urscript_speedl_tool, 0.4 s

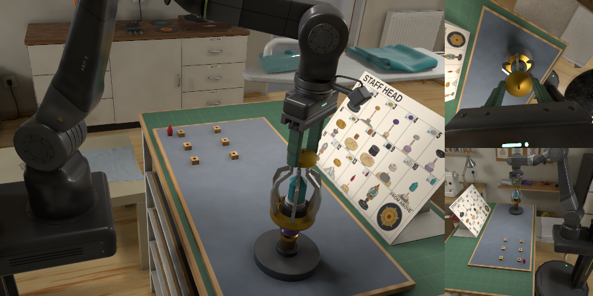R 167 401 690, 0 100 0, -66 0 -75, 55. Base. Camera 1539, 2 50 87, 100 -4 0

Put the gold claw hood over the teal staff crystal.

speedl(in_tool([0.000, 0.001, 0.004, 0.00, 0.00, 0.00]), a=5)
rq_move(151)
set_base([0.000, 0.000, 0.000])
